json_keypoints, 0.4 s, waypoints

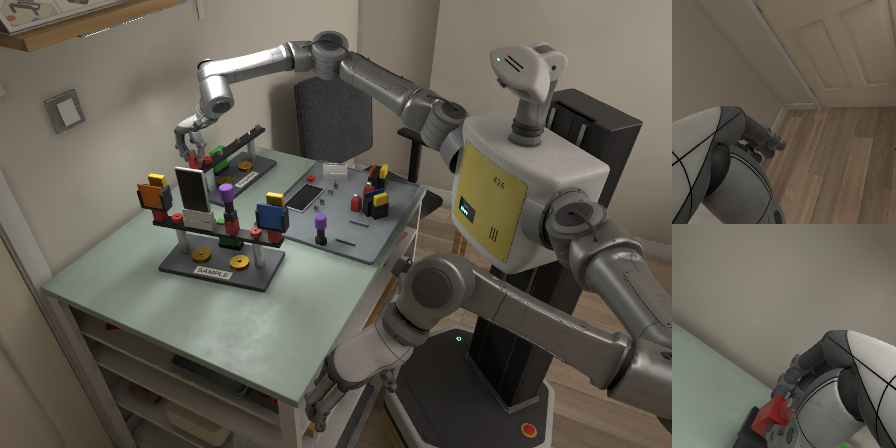R 703 -597 165, 0 -2 -100, 67 -74 1, 21, tips 16 32 134, 25 70 135, 6 69 135, -11 47 60. L 604 339 233, 0 0 -100, -100 0 0, 104, tips 9 10 133, 25 -112 135, 6 -113 135, -11 -113 131. Base. Camera 784 713 872, -30 -74 -61, -93 38 0
{"right": {"points": [703.1, -594.4, 285.0, 689.5, -581.5, 164.8, 716.8, -611.7, 165.4], "thumb": [15.6, 32.3, 133.5], "index": [25.1, 69.6, 134.8], "middle": [6.1, 68.9, 134.6], "ring": [-10.8, 46.9, 60.1]}, "left": {"points": [604.2, 338.3, 352.9, 542.0, 338.5, 233.1, 665.7, 338.6, 232.8], "thumb": [8.8, 9.9, 133.1], "index": [24.9, -112.4, 134.9], "middle": [6.5, -112.6, 135.3], "ring": [-11.3, -113.2, 131.3]}, "base": [0.0, 0.0, 0.000]}

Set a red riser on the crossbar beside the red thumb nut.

{"right": {"points": [703.3, -594.6, 279.4, 694.6, -587.1, 159.2, 712.2, -606.6, 159.6], "thumb": [13.6, 51.3, 127.5], "index": [24.1, 60.6, 132.8], "middle": [6.2, 58.2, 129.9], "ring": [-10.8, 47.0, 60.2]}, "left": {"points": [604.0, 338.6, 352.9, 541.9, 338.8, 233.0, 665.6, 338.8, 232.7]}}
